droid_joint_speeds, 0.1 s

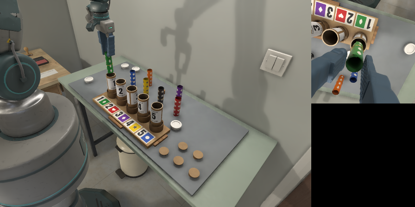R joints -41 16 121 0 43 23, 363 287 275, 0 0 -100, -31 95 0, 28. Torso joints 326. Base. Camera 191 -571 667, 35 69 -63, 90 -43 3

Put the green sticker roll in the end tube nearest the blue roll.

[0.03, 0.20, 0.11, 0.12, -0.33, -0.12, 0.71, 0.000, 0.000, 0.000, 0.00]
